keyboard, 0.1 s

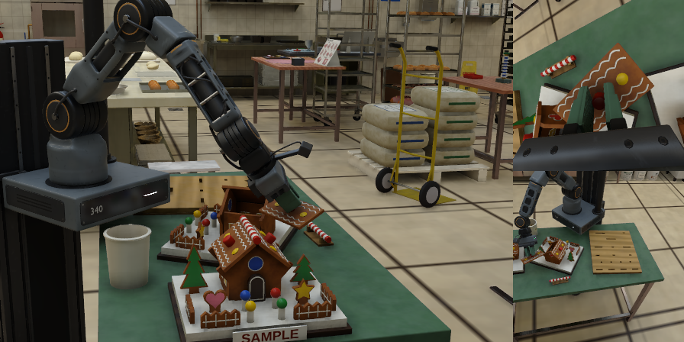R 79 408 1351, 59 77 26, 10 25 -96, 18. Base. Camera 559, 0 25 97, 100 -1 0

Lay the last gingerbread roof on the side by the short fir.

> a12 r4 w5 i1 q3 l1 x5
